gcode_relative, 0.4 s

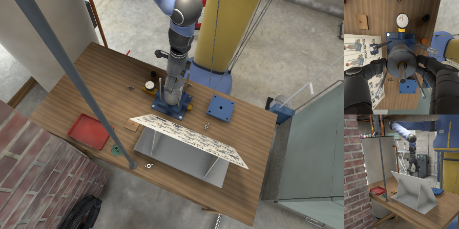R 688 -75 192, -3 -2 -100, -100 1 3, 70, tips 0 -47 176, 15 46 178, -15 46 177. Base. Camera 1148 64 900, -40 -11 -91, -39 92 6

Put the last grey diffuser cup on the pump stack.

G91 G1 X2.1 Y-1.2 Z-0.8 A0.0 B0.0 C0.0 S55.1
